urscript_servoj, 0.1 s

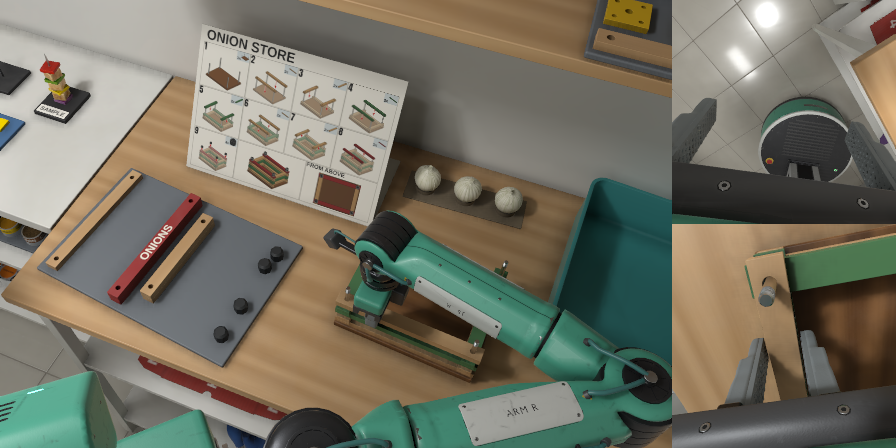R joints 97 104 -100 135 -93 89 -11, 321 -471 85, -1 0 -100, 66 -75 0, 29. L joints 100 42 -90 88 97 -98 46, 645 251 211, 0 0 -100, 0 -100 0, 110. Torso joints 614. Base. Camera -114 -180 1060, 52 -25 -81, -40 -91 2
servoj([1.6959, 1.8210, -1.7431, 2.3551, -1.6282, 1.5602, -0.1861]) # right
rq_move(189) # right
servoj([1.7508, 0.7342, -1.5629, 1.5344, 1.6995, -1.7034, 0.8093]) # left
rq_move(0) # left
set_torso([0.614])
set_base([0.000, 0.000, 0.0000])

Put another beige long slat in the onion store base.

servoj([1.6942, 1.8210, -1.7445, 2.3555, -1.6291, 1.5579, -0.1857]) # right
rq_move(171) # right
set_base([0.000, 0.000, 0.0003])
